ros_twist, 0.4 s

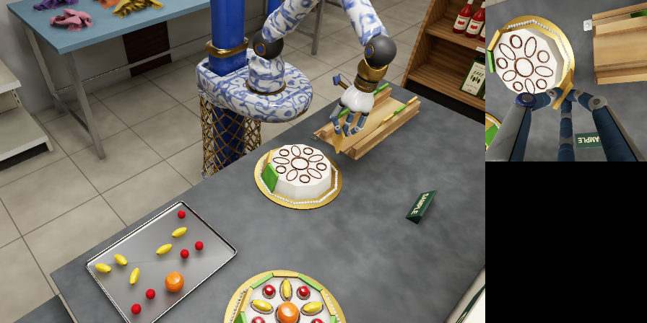R 509 -136 996, -11 -12 -99, 62 76 -16, 4, tips 0 -15 147, 6 4 147, -7 4 146. Base. Camera 931 -932 1675, -53 49 -69, 68 74 1

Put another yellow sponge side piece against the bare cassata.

twist: {linear: {x: -0.022, y: -0.272, z: -0.002}, angular: {x: 0.13, y: -0.04, z: 1.38}}
gripper: {position: 0.000}
thumb: {thumb_x: 0.000, thumb_y: 0.000, thumb_z: 0.000}
index: {index_x: 0.000, index_y: 0.000, index_z: 0.000}
middle: {middle_x: 0.000, middle_y: 0.000, middle_z: 0.000}
cmd_vel: {linear: {x: 0.000, y: 0.000}, angular: {z: 0.000}}
